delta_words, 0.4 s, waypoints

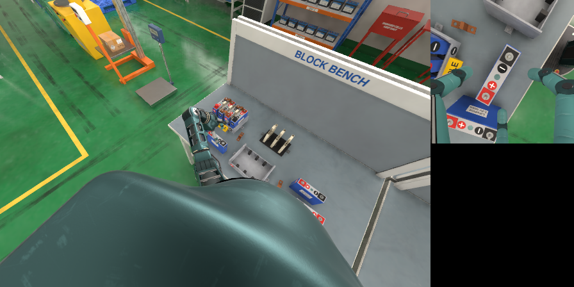R -2 712 461, 24 97 -5, -69 14 -71, 96, tips 0 -61 153, 47 27 153, -47 27 153. Base. Camera 869, 0 87 49, 100 0 0

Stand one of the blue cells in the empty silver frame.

R right 0 tipaway 0 close 17t500506500i491495499m510495499 B500500500
